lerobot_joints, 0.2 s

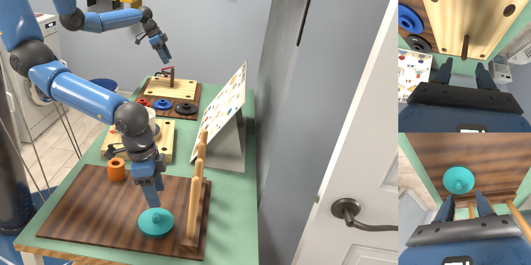R joints 34 17 69 7 -72 -28, 516 -479 103, 26 -3 -97, 13 99 0, 50. L joints 32 7 90 21 -75 -43, 531 405 168, 50 -9 -86, 17 98 0, 55. Torso joints 830. Base. Camera 529 -1092 664, 11 85 -51, 99 -8 9
{"right_j1.pos": 34.1, "right_j2.pos": 17.0, "right_j3.pos": 69.0, "right_j4.pos": 7.1, "right_j5.pos": -72.5, "right_j6.pos": -28.2, "right_grip.pos": 53, "left_j1.pos": 31.7, "left_j2.pos": 7.0, "left_j3.pos": 90.1, "left_j4.pos": 20.6, "left_j5.pos": -74.7, "left_j6.pos": -43.2, "left_grip.pos": 59, "t1.pos": 830.1, "forward.pos": 0.0, "left.pos": 0.0, "turn_left.pos": 0.0}

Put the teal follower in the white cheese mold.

{"right_j1.pos": 35.0, "right_j2.pos": 19.2, "right_j3.pos": 64.7, "right_j4.pos": 6.7, "right_j5.pos": -70.3, "right_j6.pos": -26.8, "right_grip.pos": 53, "left_j1.pos": 31.8, "left_j2.pos": 7.0, "left_j3.pos": 90.1, "left_j4.pos": 20.6, "left_j5.pos": -74.7, "left_j6.pos": -43.3, "left_grip.pos": 59, "t1.pos": 830.1, "forward.pos": 0.0, "left.pos": 0.0, "turn_left.pos": 0.0}
